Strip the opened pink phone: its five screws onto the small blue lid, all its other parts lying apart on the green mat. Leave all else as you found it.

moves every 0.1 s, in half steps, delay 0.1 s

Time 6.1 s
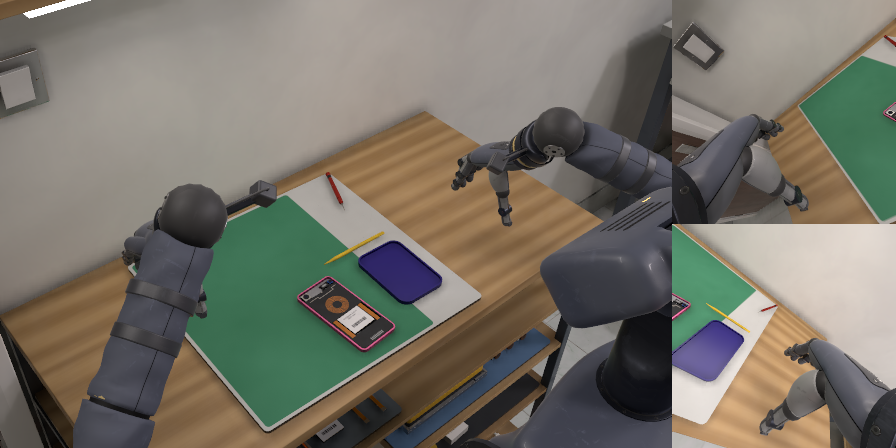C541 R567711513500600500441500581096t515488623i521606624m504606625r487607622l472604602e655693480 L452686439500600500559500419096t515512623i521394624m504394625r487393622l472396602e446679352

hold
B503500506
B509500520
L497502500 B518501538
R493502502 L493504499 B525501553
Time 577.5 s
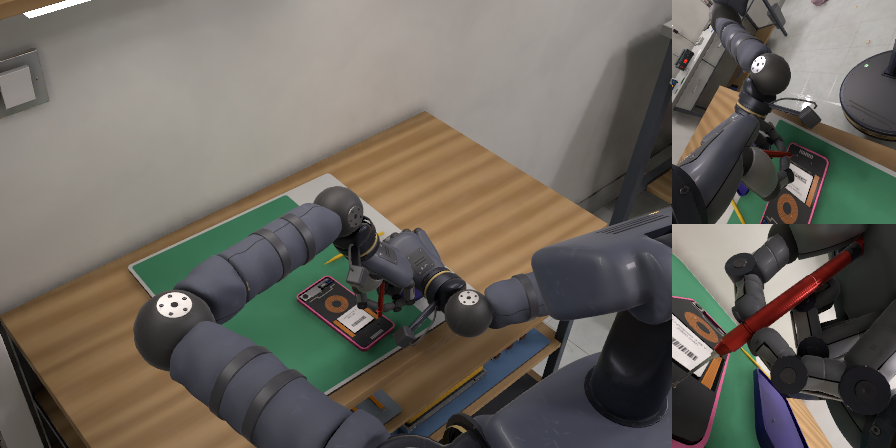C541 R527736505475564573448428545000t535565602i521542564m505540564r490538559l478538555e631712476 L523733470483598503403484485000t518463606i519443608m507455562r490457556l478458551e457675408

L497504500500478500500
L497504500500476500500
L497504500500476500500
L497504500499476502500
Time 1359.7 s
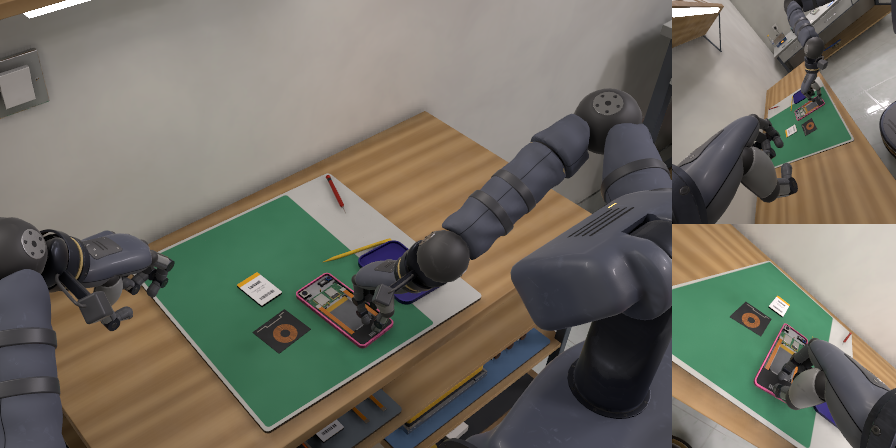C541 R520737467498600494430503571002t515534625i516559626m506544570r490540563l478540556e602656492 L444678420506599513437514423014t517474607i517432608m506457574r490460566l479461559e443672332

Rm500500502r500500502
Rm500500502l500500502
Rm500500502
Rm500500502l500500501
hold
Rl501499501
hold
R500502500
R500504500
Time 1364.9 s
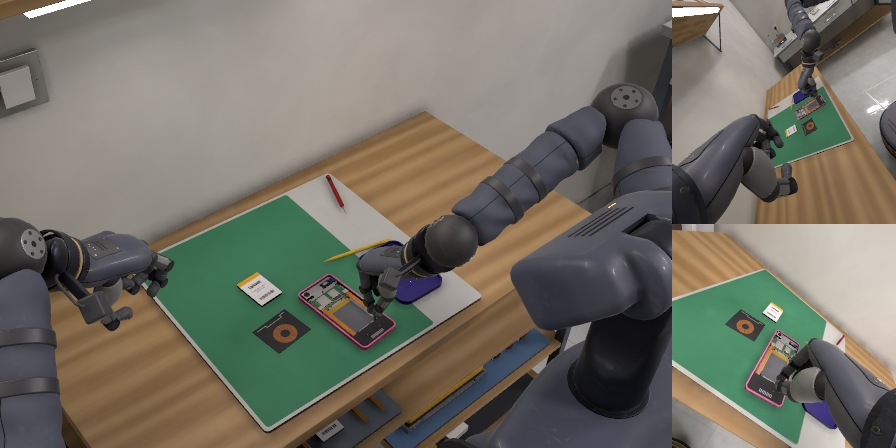C541 R521730468496600494430501571000t515542625i516553626m506544573r490540565l479539559e607654492 L444678420506599513437514423014t517474607i517432608m506457574r490460566l479461559e443672332

Rt498460502i497538501m500500501r500500501l500500501
Rt500453499i499541499m500500502
Ri500532495r500500502l500500502
Rt501480496i501520496
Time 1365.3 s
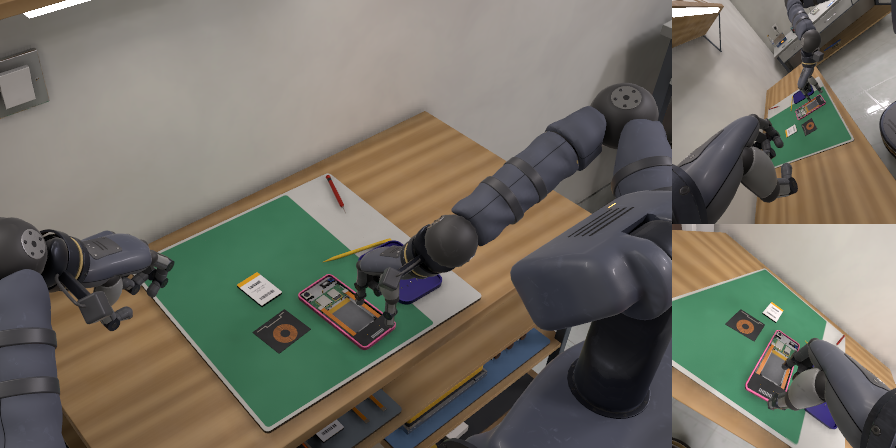C541 R521730468496600494430501571042t514508627i514586628m507544573r490540565l478539558e607654492 L444678420506599513437514423014t517474607i517432608m506457574r490460566l479461559e443672332

hold
hold
hold
hold
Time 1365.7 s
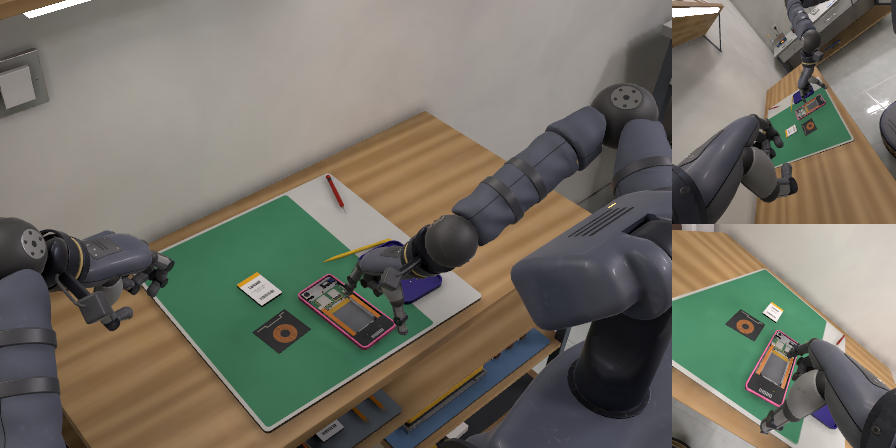C541 R521730468496600494430501571071t514488623i515605624m506544574r490540566l478539560e607654492 L444678420506599513437514423014t517474607i517432608m506457574r490460566l479461559e443672332

hold
R512510505497500503500t501509502i500490502
R522522511498502506500t501516501i500482498
R518530510t500515499i500483496e518516507
R507532504t500511495i500487488
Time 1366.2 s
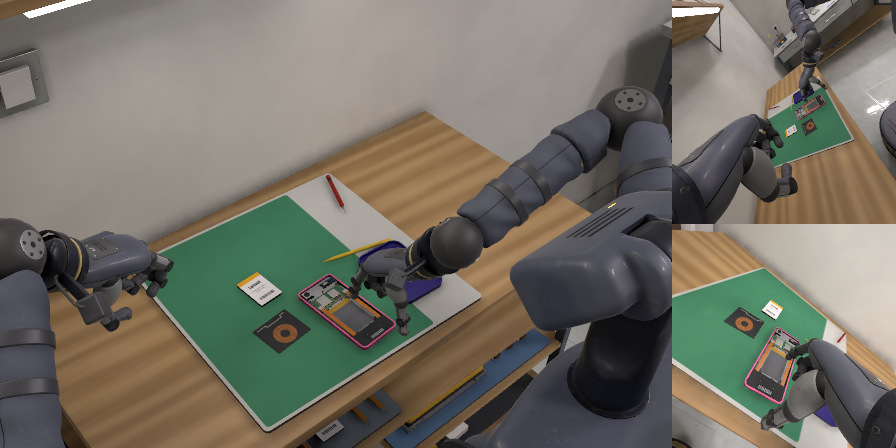C541 R523733469493600493430500572059t515496625i515595625m506544574r490540566l478539560e610656493 L444678420506599513437514423014t517474607i517432608m506457574r490460566l479461559e443672332

R500528500t500509489i501488485
R498522499t501511484i501489488
R500512500t501510487i502490494
Rt501512492i501492499
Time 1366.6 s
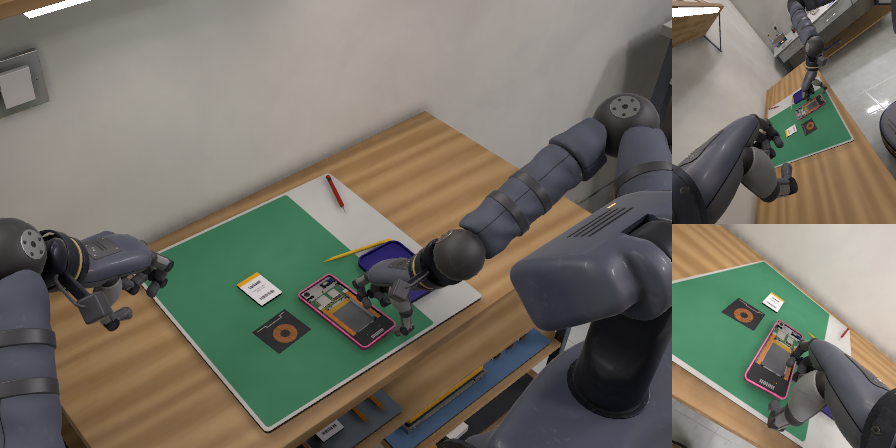C541 R524739470493599493430500572033t516512614i516576609m506544574r490540566l478539560e609659494 L444678420506599513437514423014t517474607i517432608m506457574r490460566l479461559e443672332

Rt501510497
Rt499502499i500497499
Rt500506498i501491496m500500498r500500498l501500498
Rt500499500i500499500m500500501r499500500l501500500
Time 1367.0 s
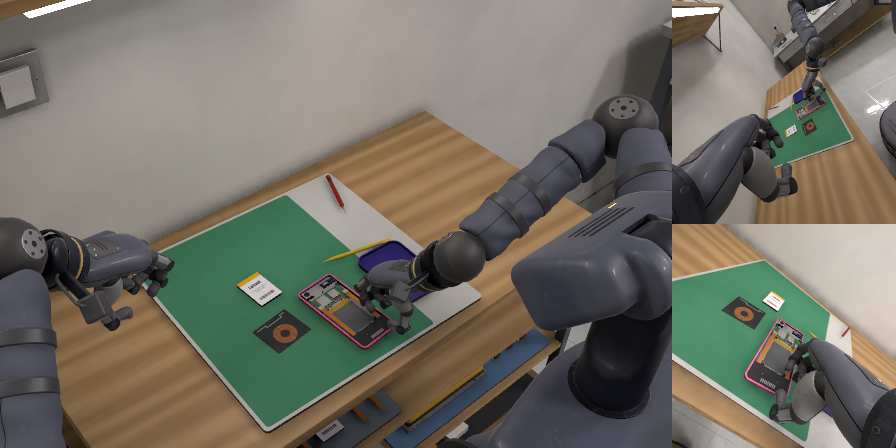C541 R524739470493599493431500572018t516523606i517568607m506544574r490540566l478539560e609660494 L444678420506599513437514423014t517474607i517432608m506457574r490460566l479461559e443672332

Rt501502500i500502501m500500501
Rr500500501l500500501
hold
hold
